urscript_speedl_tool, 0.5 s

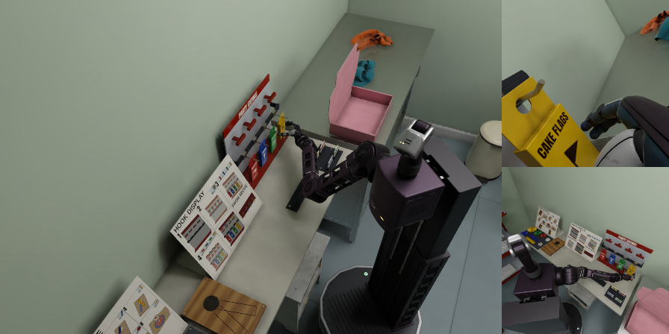R 68 1417 1487, -86 25 45, 47 1 88, 68, tips 12 -1 105, 20 80 105, 6 80 105, -9 34 52, -18 34 47. Base. Camera 1527, -5 75 66, 100 6 0

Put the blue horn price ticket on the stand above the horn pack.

speedl(in_tool([-0.015, -0.001, -0.129, 0.00, 0.02, -0.03]), a=5)
rq_move(41)
set_thumb([0.000, 0.000, 0.000])
set_index([0.000, 0.000, 0.000])
set_middle([0.000, 0.000, 0.000])
set_ring([-0.002, 0.000, 0.002])
set_little([-0.001, 0.000, 0.002])
set_base([0.000, 0.000, 0.000])
